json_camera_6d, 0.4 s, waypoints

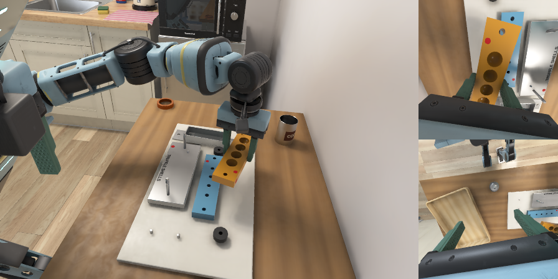R -179 63 251, -5 80 60, 0 -60 80, 110. L 72 31 667, -5 80 60, -91 -28 29, 52. Base. Camera 529, 5 -80 -60
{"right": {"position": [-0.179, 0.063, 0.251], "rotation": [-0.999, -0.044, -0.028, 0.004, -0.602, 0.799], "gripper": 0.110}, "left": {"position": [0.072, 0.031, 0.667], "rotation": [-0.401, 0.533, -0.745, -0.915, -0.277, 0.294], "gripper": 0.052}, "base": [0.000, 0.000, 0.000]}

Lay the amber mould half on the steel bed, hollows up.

{"right": {"position": [-0.180, 0.063, 0.251], "rotation": [-0.999, -0.043, -0.028, 0.004, -0.601, 0.799], "gripper": 0.110}, "left": {"position": [0.040, 0.023, 0.666], "rotation": [-0.848, 0.284, -0.448, -0.528, -0.529, 0.664], "gripper": 0.043}, "base": [0.000, 0.000, 0.000]}
